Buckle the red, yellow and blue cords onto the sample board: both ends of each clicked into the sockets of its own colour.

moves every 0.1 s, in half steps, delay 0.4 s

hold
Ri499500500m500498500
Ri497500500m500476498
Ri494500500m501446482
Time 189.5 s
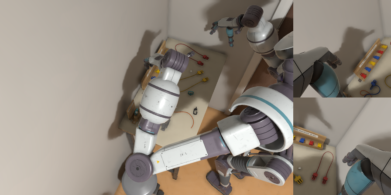C560 R602780505500600500434500575119t521486652i530630654m506630655e690811469 L507753425500600499567499425119t521514652i530370654m506370654e487756314

Ri493500499m502433454
Rm502451448
Rm502478462
hold
Rm501498492
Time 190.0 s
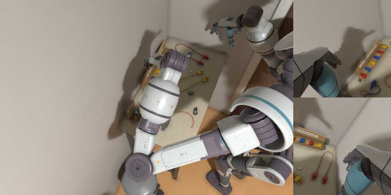C560 R602780505500600499434500575103t521486652i526629653m506590645e690811469 L507753425500600499566499425119t521514652i530370654m506370654e487756314

Ri499499500m500500494
Rt500503501i499496500
Rt500507501i500493500
Rt500510501i500493499
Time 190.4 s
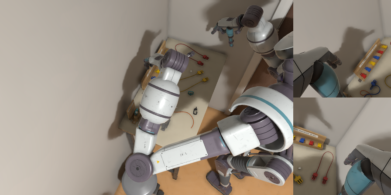C560 R602780505500600499434500575083t521486652i522625654m508554598e690811469 L507753425500600499566499425119t521514652i530370654m506370654e487756314

Rt500511501i500493499
Rt500510500i500493499
Rt500510500i500492500
Rt500511500i500490496
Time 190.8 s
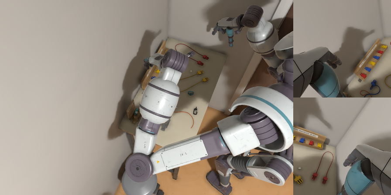C560 R602780505500600499434500575074t522491653i521617656m508555593e690811469 L507753425500600499566499425119t521514652i530370654m506370654e487756314

Rt500510499i501489491
Rt500510493i502490485
Rt502510487i503491485
Rt502510483i502491490
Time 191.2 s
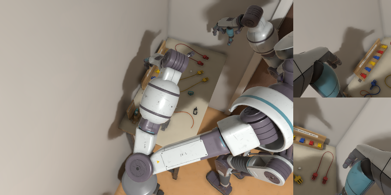C560 R602780505500600499434500575059t522503653i522609655m508555593e690811469 L507753425500600499566499425119t521514652i530370654m506370654e487756314

Ri501496495
Rt500505492i500497499
Rt500504496
Ri500498500
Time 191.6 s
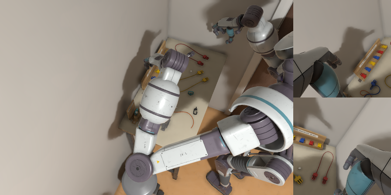C560 R602780505500600499434500575037t522517647i524594640m508555593e690811469 L507753425500600499566499425119t521514652i530370654m506370654e487756314

Rt500503500
Rt500502500
Ri500498500
Rt500501500i500500499
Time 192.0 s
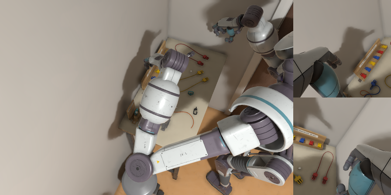C560 R602780505500600499434500575026t524525633i525589635m508555593e690811469 L507753425500600499566499425119t521514652i530370654m506370654e487756314

Ri500501500
Ri500501500
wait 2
B500501501
B499504504
B498509507
B496514511
B495518514
B494522518
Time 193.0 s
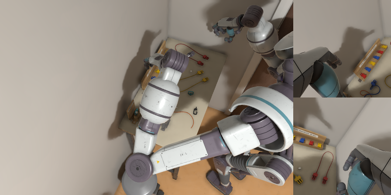C560 R601780505500600499434500575023t524528634i525588635m508555593e690811469 L507753425500600499567499425119t521514652i530370654m506370654e487756313

B493525521
B492528523
B492531525
B491533527
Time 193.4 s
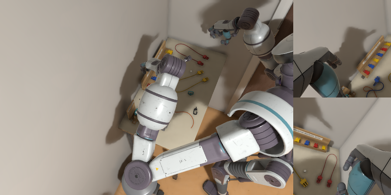C560 R594780499500600499432501573023t524528634i525588635m508555593e684811465 L502753416500600499569499427119t521514652i530370654m506370654e485756304

B490535529
B490537531
B490538531
B489538531
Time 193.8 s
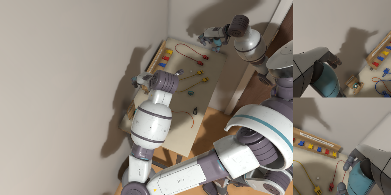C560 R578780485500600499427501568023t524528634i525588635m508555593e670811458 L492753396500600499574499432119t521514652i530370654m506370654e483756283

B489537531
B490537531
B490535529
B490534528
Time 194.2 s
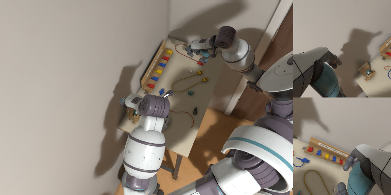C560 R558780465500600499421501562023t524528634i525588635m508555593e652811446 L481753368500600499579499439119t521514652i530370654m506370654e482756255

B491531526
B492529524
B493526521
B494522518
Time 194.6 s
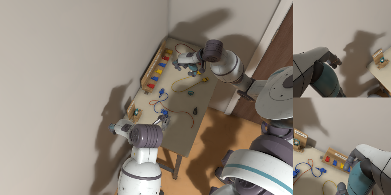C560 R541780442500600500416501554023t524528634i525588635m508555593e636811432 L472753339500600499585499447119t521514652i530370654m506370654e484756226

B496518515
B497514512
B497510508
B498505504
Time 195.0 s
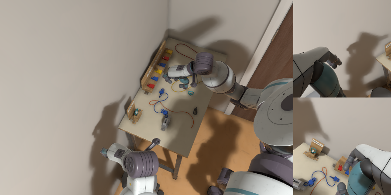C560 R529780425500600500413501548023t524528634i525588635m508555593e624811420 L468753317501600500588499452119t521514652i530370654m506370654e487756204

hold
hold
hold
hold
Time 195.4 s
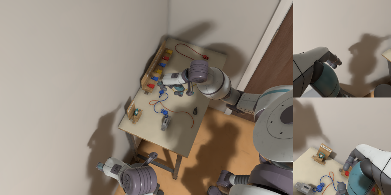C560 R522780413501600500410501545023t524528634i525588635m508555593e618811414 L465753303501600500590499456119t521514652i530370654m506370654e489756193

hold
hold
hold
hold
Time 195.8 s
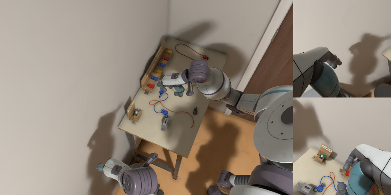C560 R522780413500600500410500544023t524528634i525588635m508555593e618811414 L466753303501600499590499457119t521514652i530370654m506370654e490756192

hold
Re514484526
Re532466553
Re538456566
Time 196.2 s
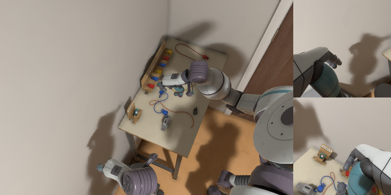C560 R522780413500600500410500544023t524528634i525588635m508555593e618811414 L466753302501600499590499457119t521514652i530370654m506370654e490756192

Re539452565
Re538448563
Re534444561
Re533442559
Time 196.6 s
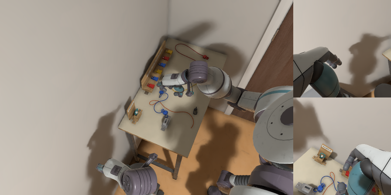C560 R522780413501600500410501544023t524528634i525588635m508555593e621808419 L465753302501600499590499457119t521514652i530370654m506370654e490756192

R498498501e532438558
Re530436554
Re527434554
Re525434550
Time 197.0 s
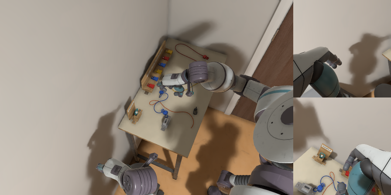C560 R522780413501600500410501544023t524528634i525588635m508555593e629796433 L466753303500600499590499457119t521514652i530370654m506370654e490756192

Re522432545
R500498500e520432542
Re518432539
Re515432535
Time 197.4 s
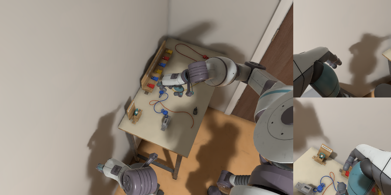C560 R522780413501600500410501544023t524528634i525588635m508555593e634783445 L466753303501600499590499457119t521514652i530370654m506370654e490756192

Re513432532
Re511436528
Re509440525
Re508446521
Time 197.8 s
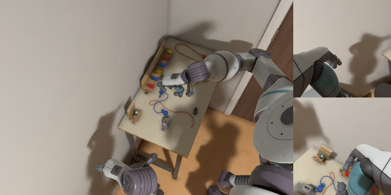C560 R522780413501600500410501544023t524528634i525588635m508555593e638768454 L466753303501600499590499457119t521514652i530370654m506370654e490756192

hold
hold
hold
hold
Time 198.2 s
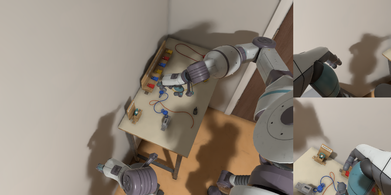C560 R522780413501600500410501544023t524528634i525588635m508555593e640755461 L466753303501600499590499457119t521514652i530370654m506370654e490756192

R499512510500490500500t500503500i500497500
R497530521500478500500t501507500i501494500
R495556541500462500500t500510500i501491500
R493576556501446502500t500509500i500495500
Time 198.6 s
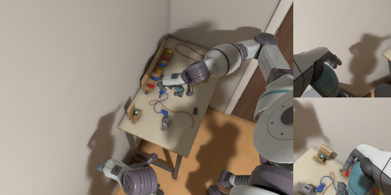C560 R522780413501600499410501544023t524528634i525588635m508555593e641751462 L466753303501600499590499457119t521514652i530370654m506370654e490756192

R493584564499440503500i501495500
R493582564499442503500t500495499i500499499e534456505
R492580562499444503500i500499500e512474504
R492576558498446501500t500497500i500498501
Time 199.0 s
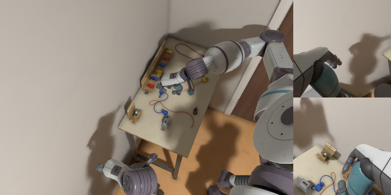C560 R521789419501600500403501525012t524536634i526581635m508555593e648747462 L465753302501600499590499457119t521514652i530370654m506370654e490756192

R494578554498448501500t500502501i500498501
R494576554501448502500t500504500
R494580554501448502500t500505500
R493574552500446500500t501503498i501496498m500500499
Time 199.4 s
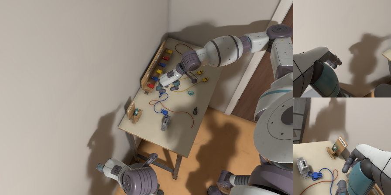C560 R520806432501600500402501481013t524534633i526579635m508555593e655739463 L466753303500600499590499457119t521514652i530370654m506370654e490756192

R493568545502446499500t501500500i500500499m500500501
R494548532502456499500t500499500i500500499m500500501
R497524521502472499500t500501501i500502501m500500501
R499506513502486499500i500501501
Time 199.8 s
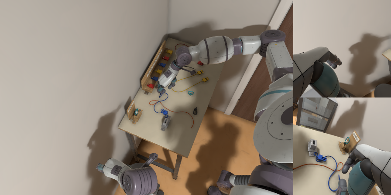C560 R519823444500600500416500446007t524538633i526577636m508555593e650747462 L466753303500600499590499457119t521514652i530370654m506370654e490756192

hold
hold
R500500500
hold
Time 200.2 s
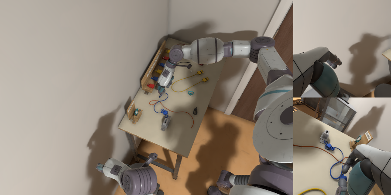C560 R518832450500600499434499425007t524538633i527577635m508554593e641756460 L465753303501600499590499457119t521514652i530370654m506370654e490756192

R502504496500502500500
R505510490501504502500
R509518487501504502500
R510526486500504500500
R507530488500504500500
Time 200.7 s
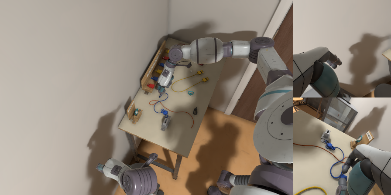C560 R518832450500600500435500424006t525540633i527577635m508554593e640756460 L466753303501600499590499457119t521514652i530370654m506370654e490756192

R505532492i500499500
R502528496t499504500i500496500
R500520500t499505500i500495500
R498510501i501495500
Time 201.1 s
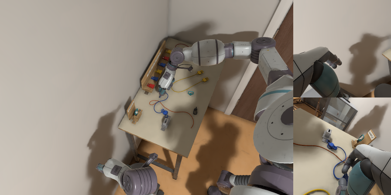C560 R519835448500600500433500426006t525540633i527577635m508554593e642757459 L466753302501600499590499457119t521514652i530370654m506370654e490756192

Rt500504500i500495500
Rt500503500i500496501
Rt500503500i500496501
Rt500504500i500496501
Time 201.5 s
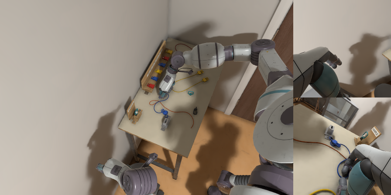C560 R520841447500600500432500427001t524542633i527574635m508554593e642759458 L465753303501600499590499457119t521514652i530370654m506370654e490756192

Rt500504500i500496500
R505502497t500504500i500496500
R509500492t500505499i500496499
R517498482t500501499i500499500
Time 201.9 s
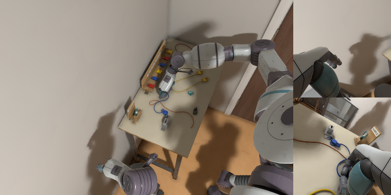C560 R520841447500600500432500427000t524546634i527568635m508554593e642759458 L466753302501600499590499457119t521514652i530370654m506370654e490756192

R526496474t501504497i501497498m500500498e523478507
R532494468t501506496i501495497m500499496
R534492464t501507496i501494497
R536496463m500500496
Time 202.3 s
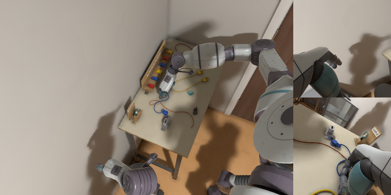C560 R520841446500600500432500427000t524549635i528565636m508554593e643759459 L465753303501600499590499457119t521514652i530370654m506370654e490756192

R534500464m500500496
R532504468m500500496
R528506470m500500496
R521504477m500500496
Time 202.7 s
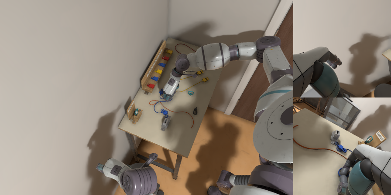C560 R527840439500600501432500427000t524549634i528565635m508554590e649754460 L466753303501600499590499457119t521514652i530370654m506370654e490756192

R514504484
R507502493t501504497i501498498m500500499
R503500498t500494500i499509500m500500503
R500496500t500483499i497519500m500500506
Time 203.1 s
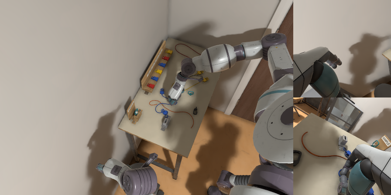C560 R534840432500600501432500427000t524549634i528565635m509554585e654750460 L466753303501600499590499457119t521514652i530370654m506370654e490756192

R500494500t500480501i497521500m500500508
R500494500m500500507
R500494500t500493500
R497492502500502500500t500498499
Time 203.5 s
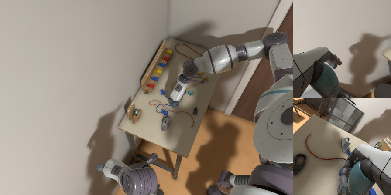C560 R535840430500600500432500427000t524548634i528565635m509554583e656749460 L466753303501600499590499457119t521514652i530370654m506370654e490756192

R491486508500506500500
R475484521500510500500
R455482538500514500500
R440484550499516498500
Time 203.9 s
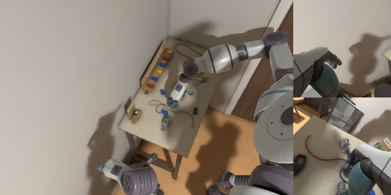C560 R536839430500600500432500426021t524529634i525587635m509554592e656749460 L466753303501600499590499457119t521514652i530370654m506370654e490756192

R432484558500516500500
R436488553500516500500e455520500
R447490543500516500500
R463494531503512501500
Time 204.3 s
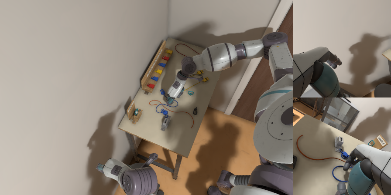C560 R530836434500600500427500431022t524529633i525587635m509554593e654750460 L466753302500600499590499457119t521514652i530370654m506370654e490756192

R477498520503508501500
R488498510
R495498503501502502500
hold
